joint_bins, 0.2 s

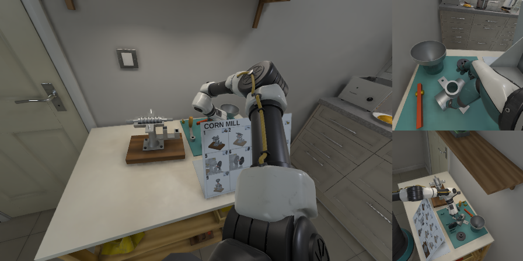R joints -38 121 66 -96 70 -25, 395 -704 96, 28 -41 -87, -82 -57 0, 85, tips 15 -3 124, 24 98 126, 6 97 125, -10 40 66, -22 39 59. Torso joints 260. Base. Head -52 34. Camera 100 -75 549, 45 -64 -62, -78 -62 8

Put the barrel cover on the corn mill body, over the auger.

113 132 120 138 120 130 202 128 133 128 128 125 129 128 124 128 128 128 128 128 128 128 128 128 128 128 128 128
